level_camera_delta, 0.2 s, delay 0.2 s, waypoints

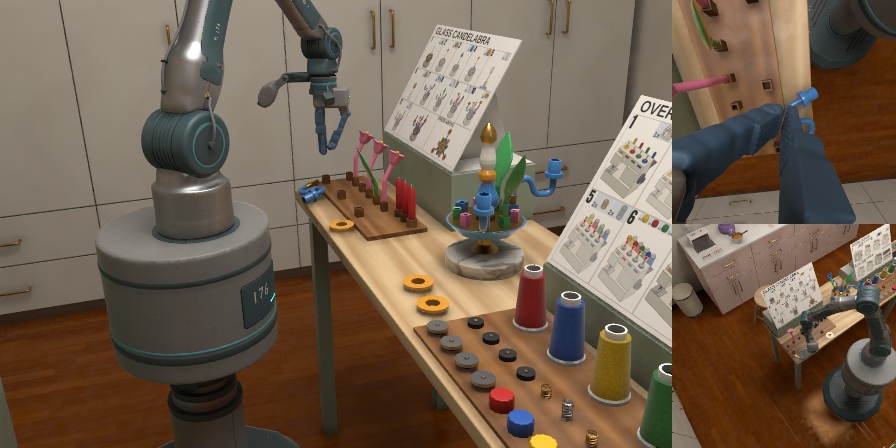R -43 435 1642, -1 100 -6, -99 0 13, 3. Base. Camera 1330, -2 36 93, 100 5 0

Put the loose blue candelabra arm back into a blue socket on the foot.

R496504500501506500540 B500500500
